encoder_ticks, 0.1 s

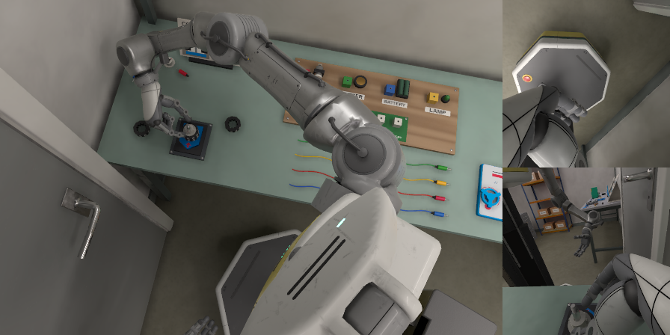R joints 70 36 -120 42 -19 94 89, 536 -235 873, -69 -16 -70, -21 98 -2, 20, tips 14 23 134, 16 71 136, 7 48 69, -11 46 62. L joints -23 34 -15 90 -95 78 -108, 217 181 728, -13 -99 2, 16 0 99, 104, tips 9 10 133, 25 -112 135, 6 -113 135, -11 -113 131. Torso joints 793. Base. Camera 162 35 1920, 14 -25 -96, -85 -52 1
2849,2463,680,2521,1829,3113,3065,20,14,23,134,16,71,136,7,48,69,-11,46,62,1789,2436,1878,3067,966,2938,823,104,9,10,133,25,-112,135,6,-113,135,-11,-113,131,793,0,0,2048

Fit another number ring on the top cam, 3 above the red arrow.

2856,2489,700,2536,1857,3097,3113,33,13,14,134,16,84,136,7,47,74,-11,44,69,1789,2436,1878,3068,965,2938,823,104,9,10,133,25,-112,135,7,-113,135,-11,-113,131,794,0,0,2048
